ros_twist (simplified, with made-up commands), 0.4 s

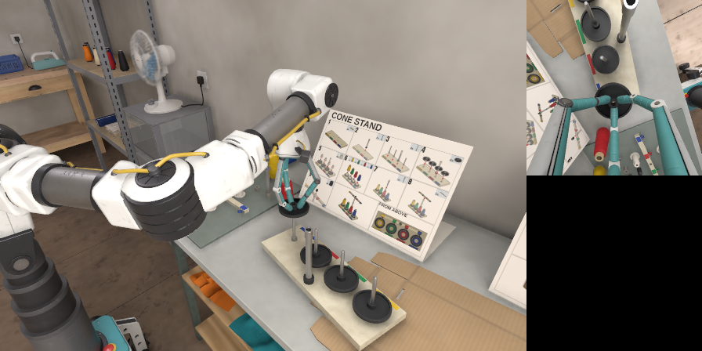R 568 -472 140, 0 -1 -100, -57 82 -1, 13, tips 0 -14 198, 10 6 199, -11 6 199. Base. Camera 73 -961 630, 55 67 -50, 75 -66 -6

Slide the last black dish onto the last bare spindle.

twist: {linear: {x: -0.002, y: 0.002, z: -0.020}, angular: {x: 0.00, y: 0.00, z: 0.00}}
gripper: {position: 0.000}
thumb: {thumb_x: 0.000, thumb_y: 0.000, thumb_z: 0.000}
index: {index_x: 0.000, index_y: 0.000, index_z: 0.000}
middle: {middle_x: 0.000, middle_y: 0.000, middle_z: 0.000}
cmd_vel: {linear: {x: 0.000, y: 0.000}, angular: {z: 0.000}}
